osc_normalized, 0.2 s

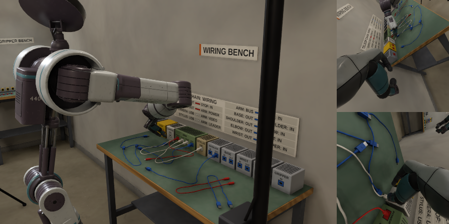R 712 257 66, 63 -15 -76, -1 98 -20, 16, tips 21 32 153, 23 83 155, 8 54 93. L 654 752 207, 37 10 -92, -27 96 -1, 15, tips 25 -34 133, 26 -83 135, 8 -54 93. Base. Camera -370 -1276 739, 58 77 -27, 80 -60 -2

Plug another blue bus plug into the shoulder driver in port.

[0.016, -0.078, 0.006, 0.145, -0.058, -0.004, 0.84, 0.003, 0.026, -0.006, 0.007, -0.036, -0.006, -0.002, 0.000, -0.024, 0.000, 0.000, 0.000, 0.000, 0.000, 0.000, 0.75, 0.000, 0.000, 0.000, 0.000, 0.000, 0.000, 0.000, 0.000, 0.000, 0.000, 0.000, 0.000]
